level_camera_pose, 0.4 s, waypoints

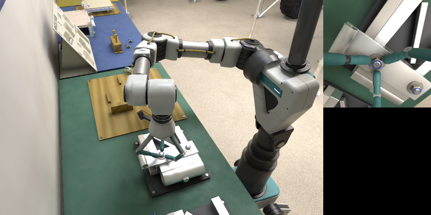R 3 671 484, 0 100 0, 89 0 45, 25, tips 0 -19 167, 16 9 168, -17 9 168. Base. Camera 730, 0 66 75, 100 0 0
R501668371500600500589500545025t500500500i500500500m500500500 B500500500

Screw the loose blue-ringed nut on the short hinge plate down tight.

R501668371500600500501500600025
